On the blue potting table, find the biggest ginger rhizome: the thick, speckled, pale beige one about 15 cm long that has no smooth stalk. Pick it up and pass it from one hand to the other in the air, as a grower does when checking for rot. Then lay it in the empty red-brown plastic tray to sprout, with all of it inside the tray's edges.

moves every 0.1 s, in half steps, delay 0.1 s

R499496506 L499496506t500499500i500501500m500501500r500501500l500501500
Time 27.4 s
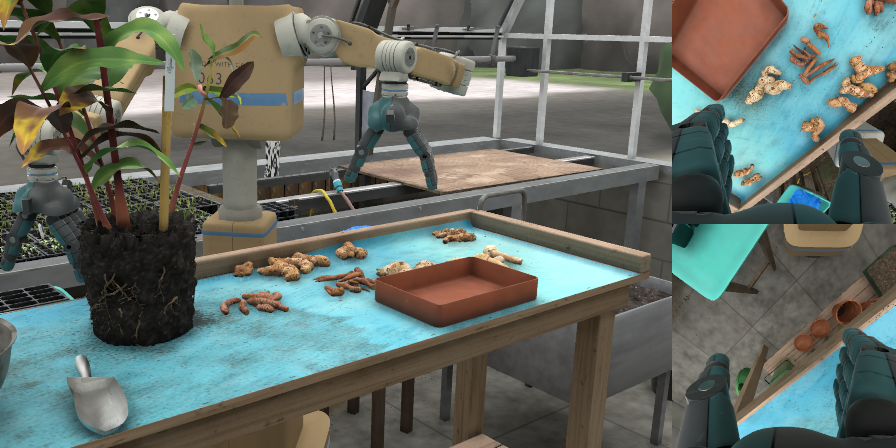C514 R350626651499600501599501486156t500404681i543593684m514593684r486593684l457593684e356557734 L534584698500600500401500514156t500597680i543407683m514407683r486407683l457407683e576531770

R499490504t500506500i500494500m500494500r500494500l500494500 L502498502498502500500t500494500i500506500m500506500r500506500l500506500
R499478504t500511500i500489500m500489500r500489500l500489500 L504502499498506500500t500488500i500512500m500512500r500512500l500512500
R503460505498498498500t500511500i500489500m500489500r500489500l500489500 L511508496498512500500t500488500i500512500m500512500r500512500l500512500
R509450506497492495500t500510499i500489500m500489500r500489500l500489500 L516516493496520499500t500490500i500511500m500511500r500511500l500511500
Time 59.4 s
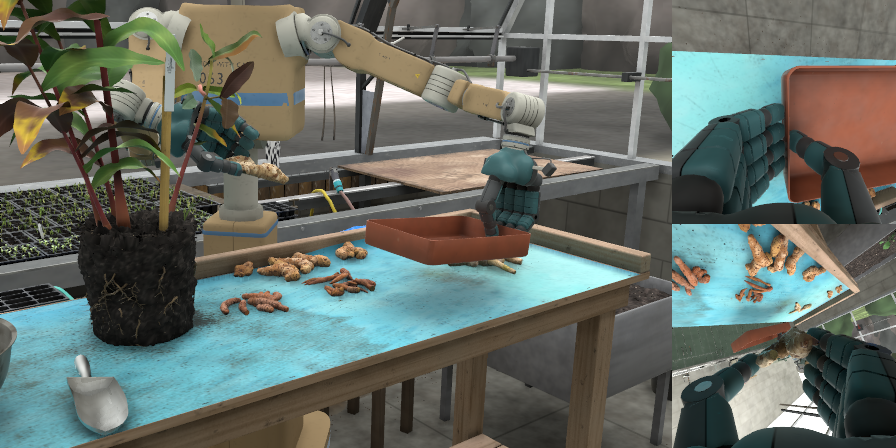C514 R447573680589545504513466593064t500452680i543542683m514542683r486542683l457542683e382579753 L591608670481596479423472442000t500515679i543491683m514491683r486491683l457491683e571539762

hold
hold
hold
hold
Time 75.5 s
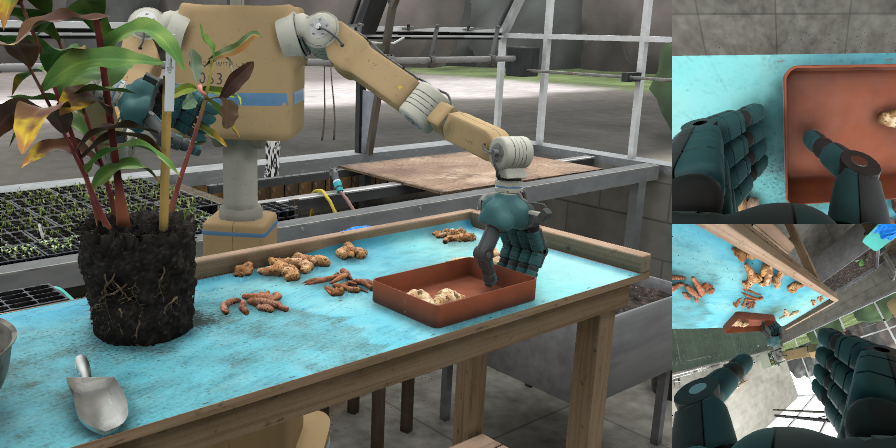C514 R424562689588547510508465593091t500440680i543557684m514557684r486557684l457557684e360577752 L595632667499600493420495440057t500543680i543460684m514460684r486460684l457460684e556550745

hold
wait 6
L497488506
L497478504
L497464504
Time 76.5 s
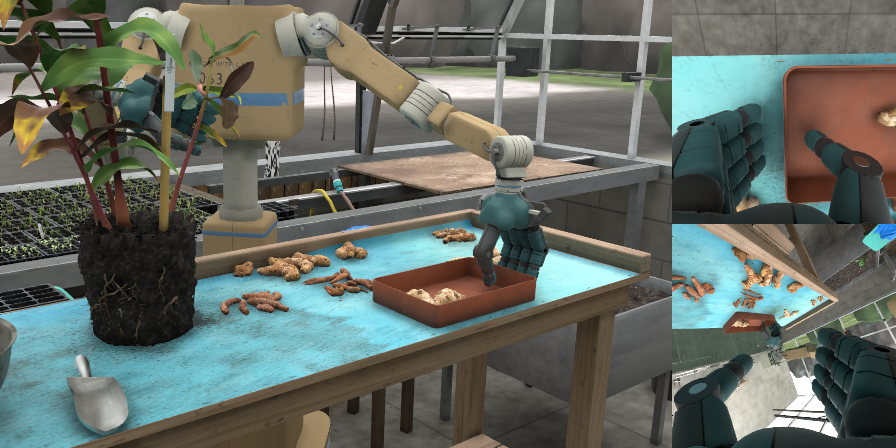C514 R424562689588547510508465593091t500440680i543557684m514557684r486557684l457557684e360577752 L595631667499600493420495440059t500544680i543459684m514459684r486459684l457459684e557549745

L497452504498498500500
L501442506
L504434511498498500500
L507428516496498501500
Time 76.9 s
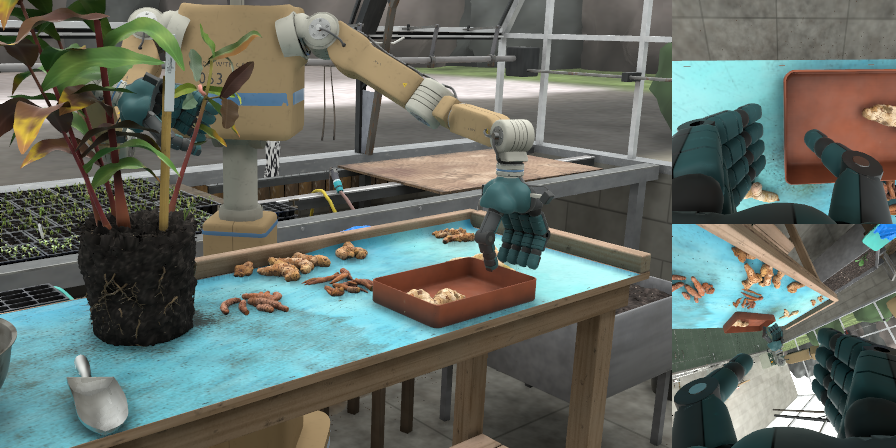C514 R424562689588547510508465593091t500440680i543557684m514557684r486557684l457557684e360577752 L596620668500600492421495439059t500544680i543459684m514459684r486459684l457459684e562546750

L512424524494496499500
L508420534494496499500
L501420541494498499500
L484424546
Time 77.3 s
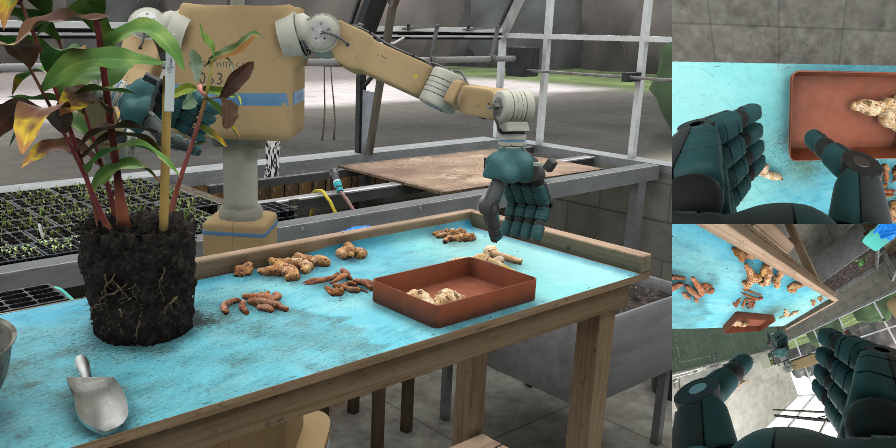C514 R424562689588547510508465593091t500440680i543557684m514557684r486557684l457557684e360577752 L598604674502599488422494438059t500544680i543459684m514459684r486459684l457459684e572537763

L469434549502502502500
L459448548505504505500
L458462543507504505500
L467476535506504503500
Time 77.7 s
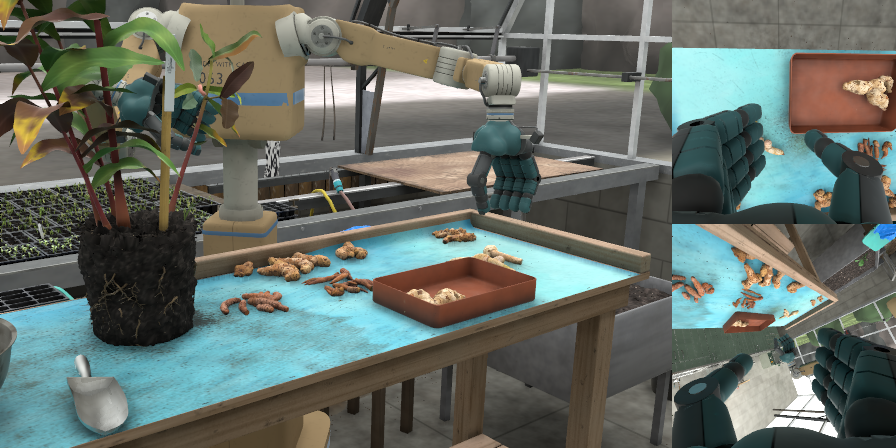C514 R424562689588547510508465593091t500440680i543557684m514557684r486557684l457557684e360577752 L590594683501600490421495439059t500544680i543459684m514459684r486459684l457459684e578524773

L477484524506502503500
L489490514
hold
hold
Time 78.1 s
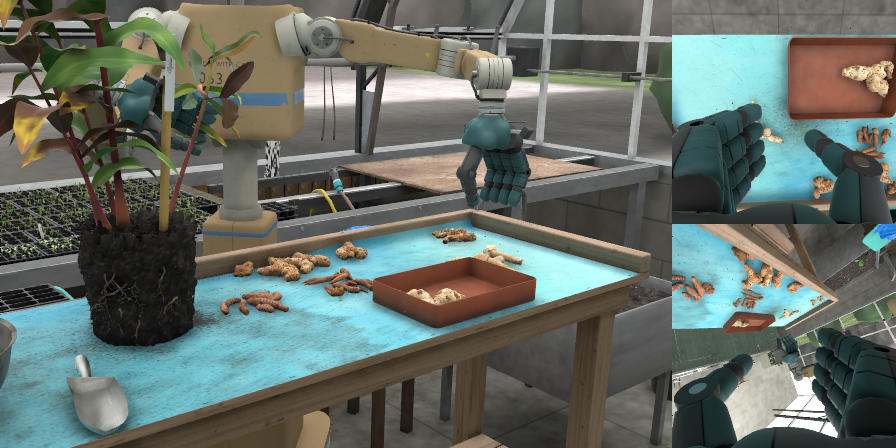C514 R424562689588547510508465593091t500440680i543557684m514557684r486557684l457557684e360577752 L587592686500600493420495440059t500544680i543459684m514459684r486459684l457459684e579521775

hold
hold
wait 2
L499492506
hold
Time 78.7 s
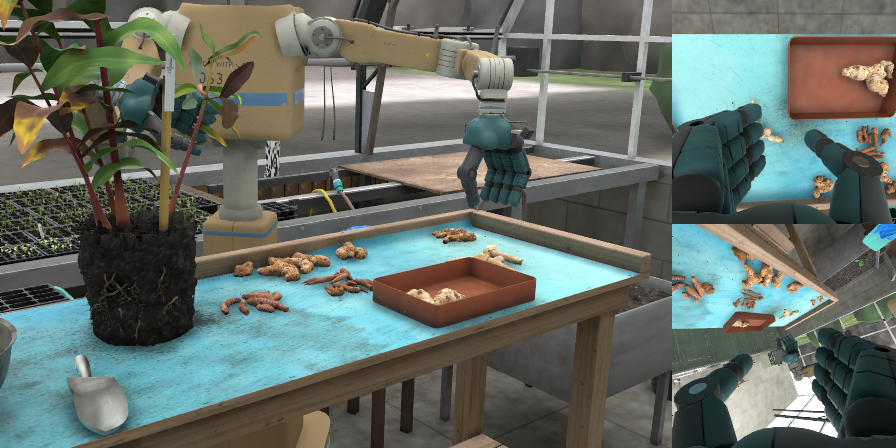C514 R424562689588547510508465593091t500440680i543557684m514557684r486557684l457557684e360577752 L587592686499600493420495440059t500544680i543459684m514459684r486459684l457459684e579521775

hold
hold
hold
hold
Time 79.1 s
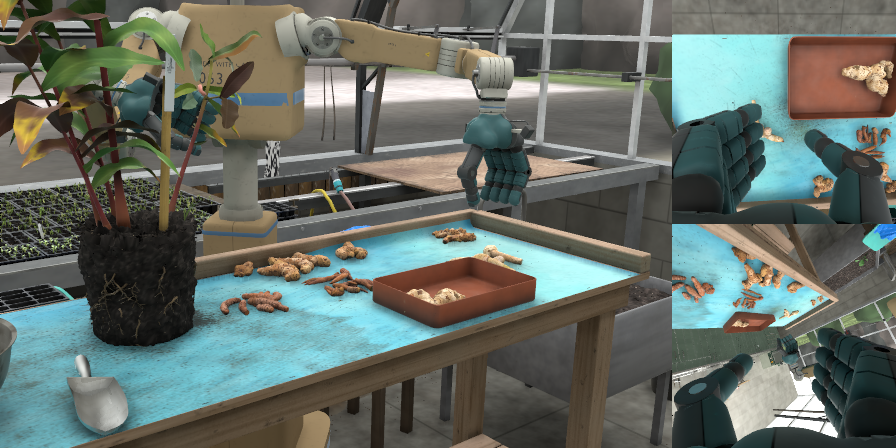C514 R424562689588547510508465593091t500440680i543557684m514557684r486557684l457557684e360577752 L587592686499600493420495440059t500544680i543459684m514459684r486459684l457459684e579521775

hold
hold
hold
hold
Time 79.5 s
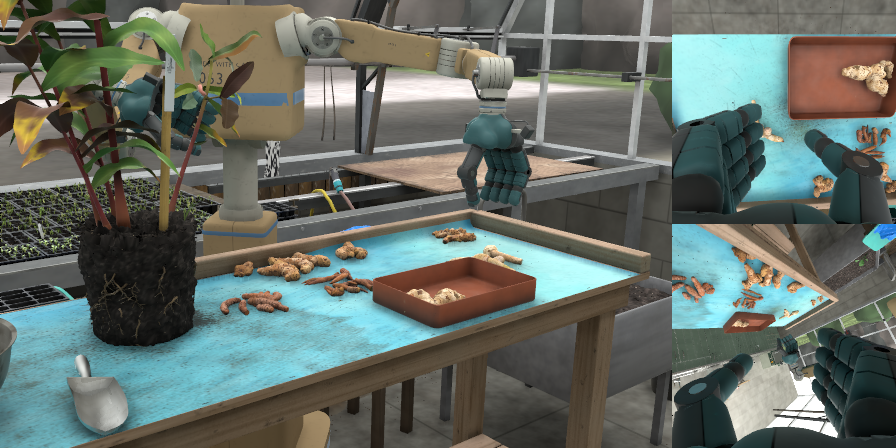C514 R424562689588547510508465593091t500440680i543557684m514557684r486557684l457557684e360577752 L587592686499600493420495440059t500544680i543459684m514459684r486459684l457459684e579521775

done
